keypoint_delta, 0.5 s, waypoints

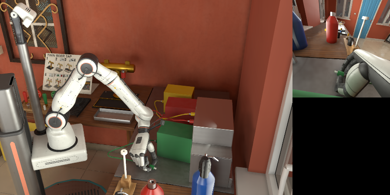R 7 1073 1191, 35 89 -27, -53 -5 -84, 6, tips 25 45 154, 26 83 158, 9 62 105, -14 57 94, -30 55 84. Base. Camera 1072, -1 48 88, 100 2 0

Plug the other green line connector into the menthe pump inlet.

R499503500497500494503500504t504532483i506470480m500500492r500500493l501501493 B500500500
